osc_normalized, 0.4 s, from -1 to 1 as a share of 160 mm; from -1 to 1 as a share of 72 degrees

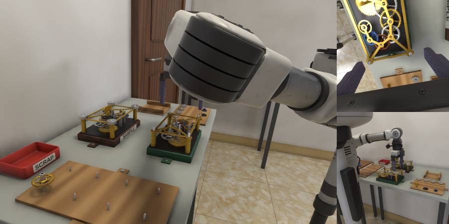R 601 -97 111, 1 0 -100, 100 0 1, 110. Base. Camera 470 513 294, 25 -91 -33, -96 -29 6

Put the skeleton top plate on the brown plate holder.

[-0.059, 0.338, -0.040, -0.001, 0.002, -0.002, -0.99, 0.000, 0.000, 0.000]
